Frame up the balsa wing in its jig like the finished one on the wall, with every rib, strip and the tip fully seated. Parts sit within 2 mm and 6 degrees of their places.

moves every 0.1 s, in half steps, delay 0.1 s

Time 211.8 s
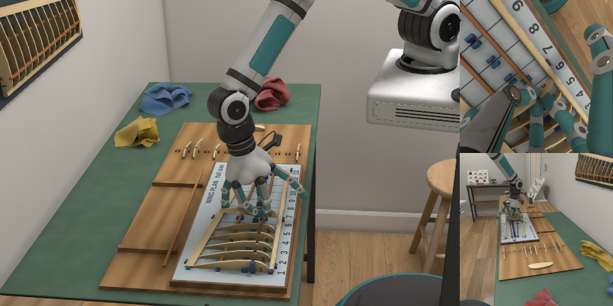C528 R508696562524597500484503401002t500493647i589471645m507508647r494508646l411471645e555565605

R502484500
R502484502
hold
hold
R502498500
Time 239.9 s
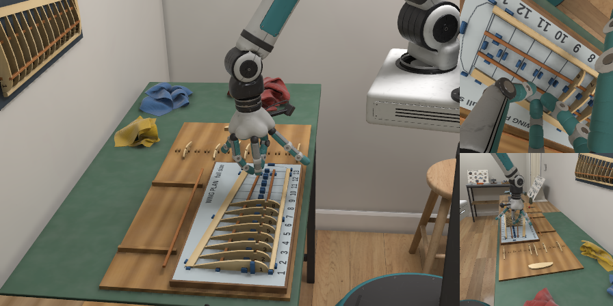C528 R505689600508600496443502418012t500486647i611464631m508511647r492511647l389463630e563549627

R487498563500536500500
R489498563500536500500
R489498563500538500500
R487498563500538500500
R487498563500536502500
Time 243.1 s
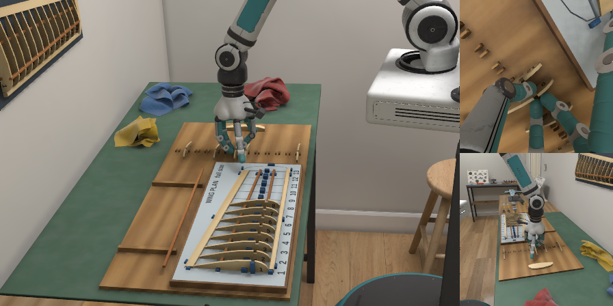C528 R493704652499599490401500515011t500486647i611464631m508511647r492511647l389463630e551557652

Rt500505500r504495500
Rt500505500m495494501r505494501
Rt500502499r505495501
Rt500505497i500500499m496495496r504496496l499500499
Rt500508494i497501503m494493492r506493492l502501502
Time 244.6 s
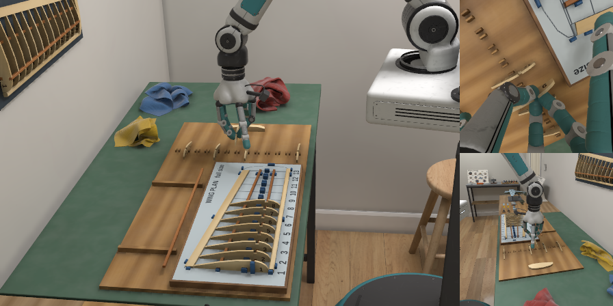C528 R494690646500599490400500498002t500492646i598468641m506507647r494507647l400468640e560549647

R518494447498462500500i498501501l503501502
R518496447498464500500
R518496447500464500500
R519498445500464500500i497500501
R519498445498464500500
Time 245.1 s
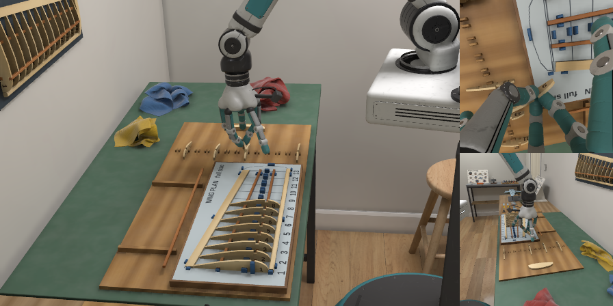C528 R499689631504600491407500464002t500492646i596469642m506507647r494507647l403469642e562548640

R517498445498464500500i497501501
R518498447500464500500i496501502m495494496
R518498447500464500500
R517498445498464500500
R517498445498464500500
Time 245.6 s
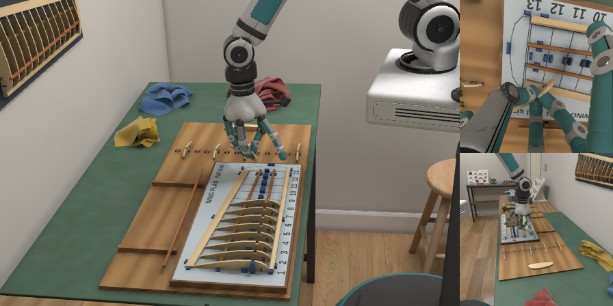C528 R503689616507599492424500435002t500492646i590470645m507507647r494507647l404469642e563548633

R520498447500464500500
R520498447500464500500
R517498445498464500500
R517500445498464500500
R517502445500462500500
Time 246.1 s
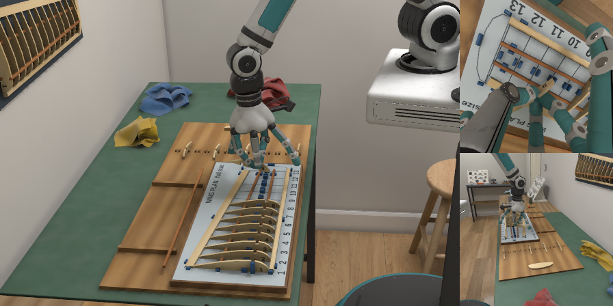C528 R507689601509599495450500413002t500492646i590470645m507507647r494507647l404469642e564549626

R520504447500462500500
R520508447498464500500
R516516457498468500500t500508495i499501500
R511528471500476500500
R505528486500484500500
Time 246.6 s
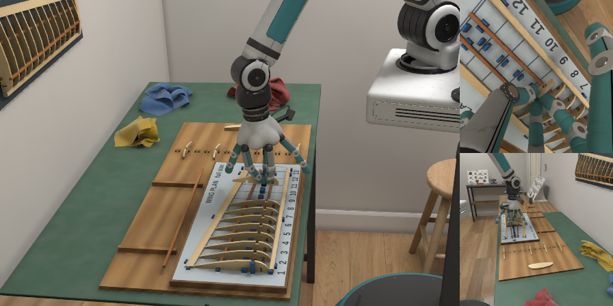C528 R511692588510599498480500402002t500492646i589471645m507507647r494507647l404469642e563552618

R502514496
hold
hold
hold
R504504502506500504500
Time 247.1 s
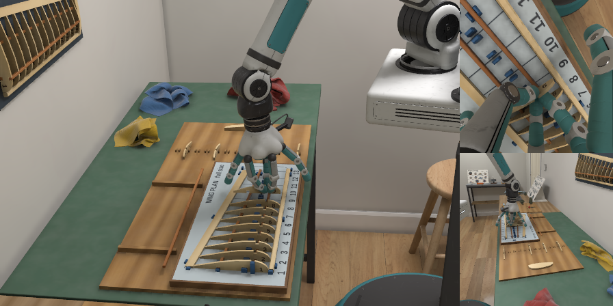C528 R512696587510599498485500401002t500492645i589471645m507508647r494507647l404469642e562553617

R506510502510500506500
R506516500508498504500
R502518502
R502512502
Rt500508495m494493494
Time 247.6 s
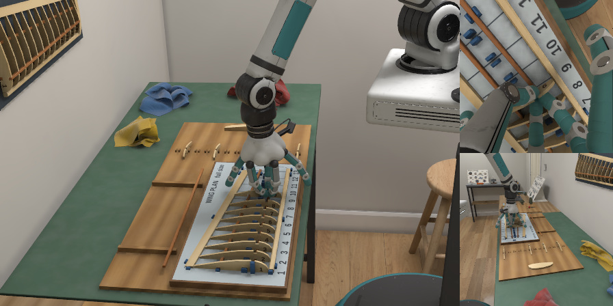C528 R512699587508600504486505401002t500492645i589471645m507508647r494507647l404469642e560555615

hold
hold
hold
hold
Rt500504497m496496497r503496497
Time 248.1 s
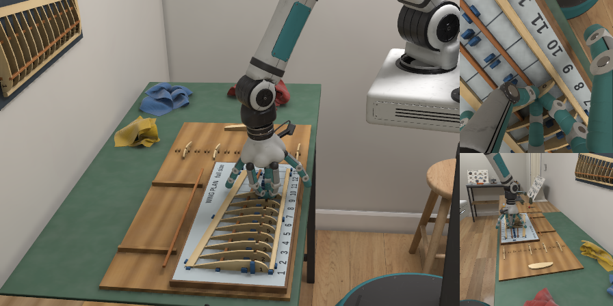C528 R512700587508600504486505401002t500493645i589471645m506508647r494507647l404469642e560555615

Rt500501500m500499500r500499500
Rt500499500m500501500r500501500
Rm500501500r500501500
Rt500499499m500501499r500501499
Rm501501499r499501499
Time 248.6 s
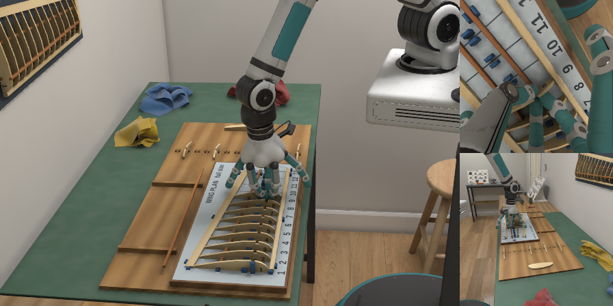C528 R512699587508600504486505401005t500491646i589471645m508509647r493509648l404469642e560555615

Rt500497500m501502500r498502500
Rm501502500
Ri507498497r499502500l495498497
Ri515495491l491497494
R502494502t500499501i516495491l488496491
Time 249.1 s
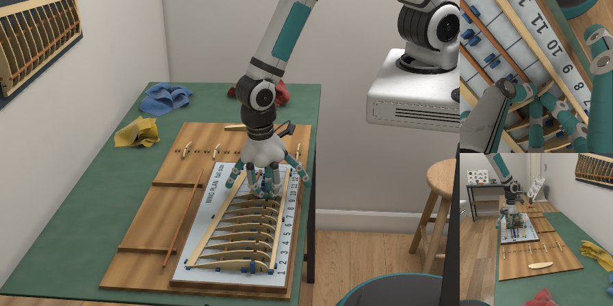C528 R512699587508600504486505401011t500488646i592470644m509511647r492511647l402468641e560555615

R502486502i515495490
R502478502t500499501i511496492l493498494
R502470500t500499500i507498494
R502472500l496499496
Ri503499497
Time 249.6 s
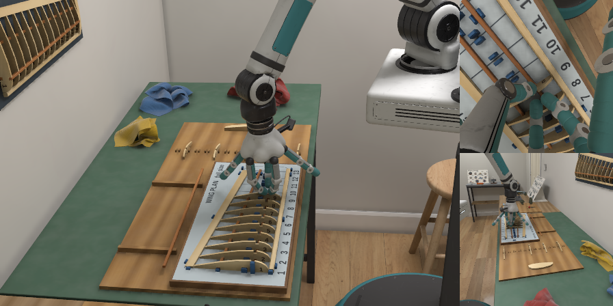C528 R512695587508600503486505401012t500486647i610464632m509511647r491511647l391465633e563552616

R502496502
hold
Ri502499498
R504492504500504500500
R506482510500512500500
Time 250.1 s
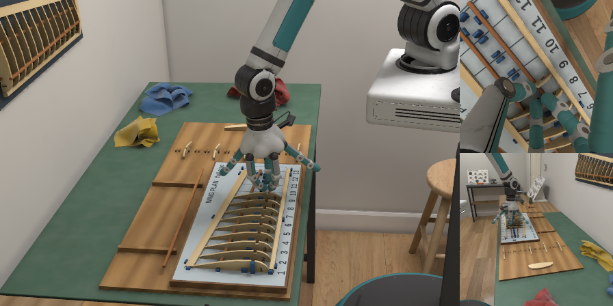C528 R512693587508600504485505401012t500486646i612464630m509511647r491511647l391465633e564552617

R509476522500522502500i501500499
R514478535500530502500
R518484545500534502500
R520488549500536502500
R520492551500536502500i502499498
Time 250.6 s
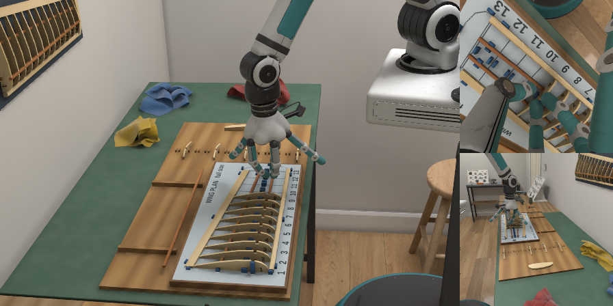C528 R515689596507600501459504409012t500486646i611464631m509511647r491511647l391465633e569547623

R520496551500536502500
R520498549500536502500
R520498549500536502500i501500499
R520498551500536502500
R520498551500536502500
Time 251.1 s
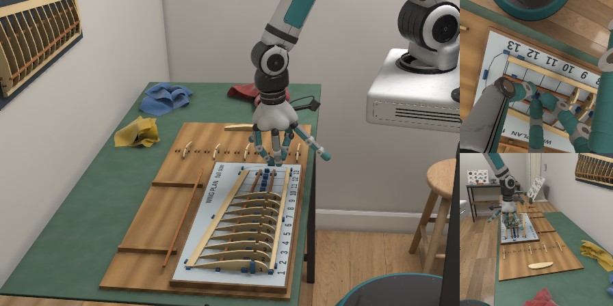C528 R520689610505600499431503428012t500486646i612464630m509511647r491511647l391465633e573543630

R520498551502536502500
R520498549502536502500i502499498
R520498549502536502500
R522498551502536502500i502499498
R520498551502536502500
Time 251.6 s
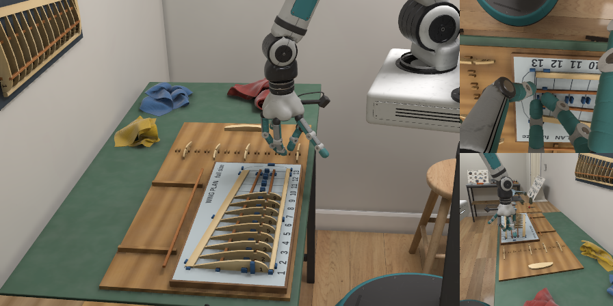C528 R525688623503600498411502455012t500486646i613463629m509511647r491511647l391465633e577540636

R520498549502536502500
R520500549502536502500
R520500549502536502500
R520500549502536502500
R520504549502534502500
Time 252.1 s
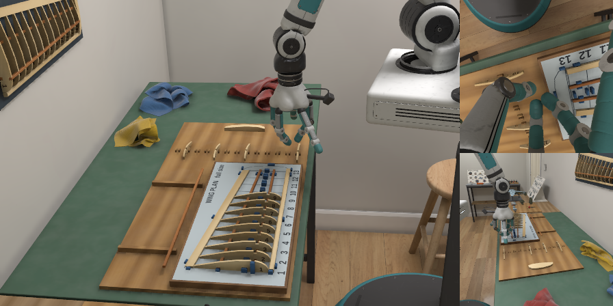C528 R530689636501600499401501488012t500486646i613463629m509511647r491511647l391465633e581538641

R518510549502536502500
R518518545502536502500
R514528533502530500500
R509538518502516500500
R502534506502506500500
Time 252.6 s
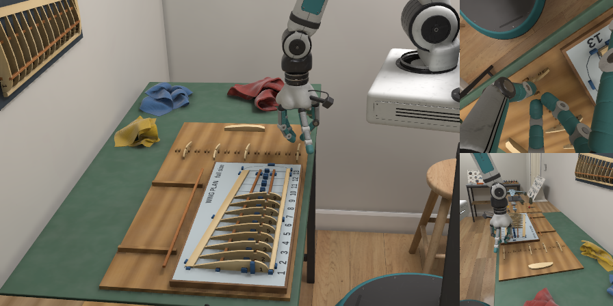C528 R534694645500600500401500514012t500486646i613463629m509511647r491511647l391465633e578539645

R502518502
hold
hold
hold
R502512500
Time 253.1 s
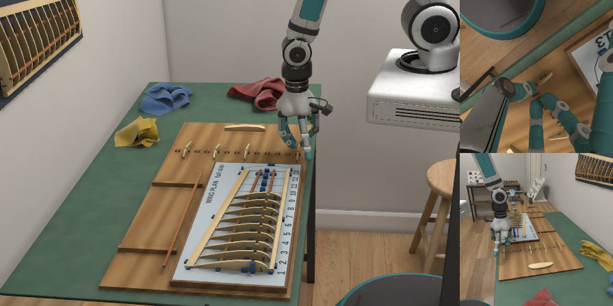C528 R534698646500600500401500515012t500486646i613463629m509511647r491511647l391465633e573541645

R502526500
R502528500498498500500
R502520502
R502510502
hold
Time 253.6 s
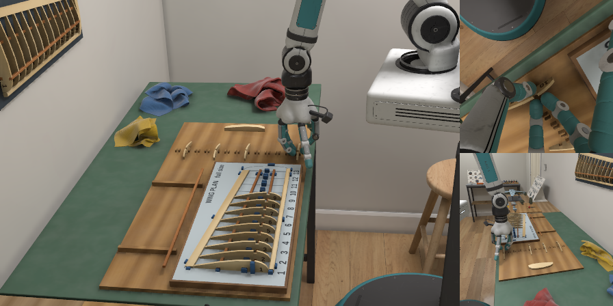C528 R534703646500600500401500515012t500486646i613463629m509511647r491511647l391465633e568544645

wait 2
Rt500503500m497497500r503497500l496498496
Rt500505500m496496500r503495500
Rr504495499
Rt500505500m496495500r504494500
Rt500505500m495494501r505494501
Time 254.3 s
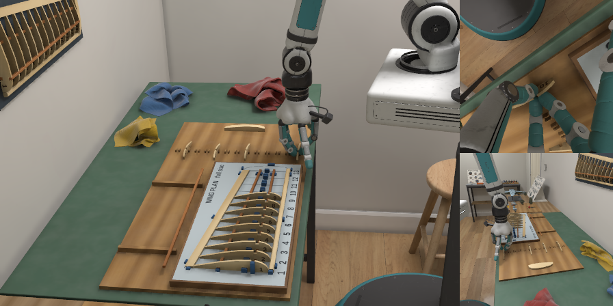C528 R534703645500600500401500515004t500490647i613463629m507508648r493508648l390464632e567545645

Rt500503498i499500501m497496498r504496498
Rt500505496i497501503m495495494r505495494l500501500
Rt500508493i493502506m494493491r506493491l504502503
R502494502t500508495i492503507l506502505
R502482502t500509496i493502506m493492494r507492494l506502504
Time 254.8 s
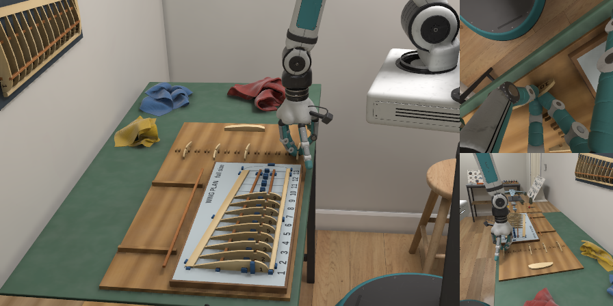C528 R534703646500600500401500515002t500492645i608465634m506507647r494507647l396466637e567544645

R502466500i494502505l503501502
R502450500i494502505l501500501
R500446494500492500500l499500499
R495454484500478500500
R491468472500468500500
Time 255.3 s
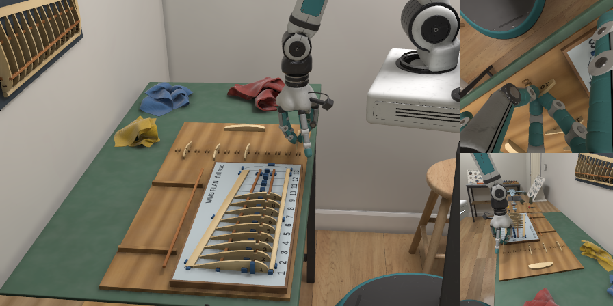C528 R533692644500600500400500507002t500493646i600467640m506508647r494507648l403469642e579539644

R486482465500464500500
R484490459500464500500
R484494459500464500500
R484496459500464500500
R484498459498464500500
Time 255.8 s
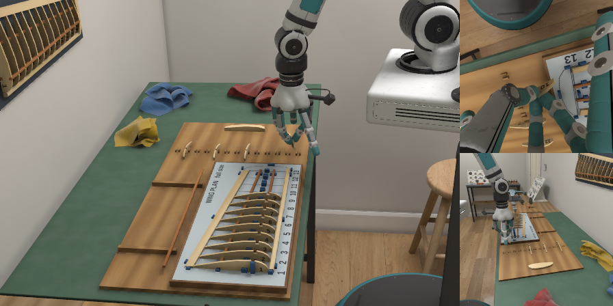C528 R528689633500600501403500474002t500493646i600467640m506508647r494507648l405469643e580539640

R484498459498462500500
R484498459500464500500
R484498457500464500500
R486498459498464500500
R484498459498464500500
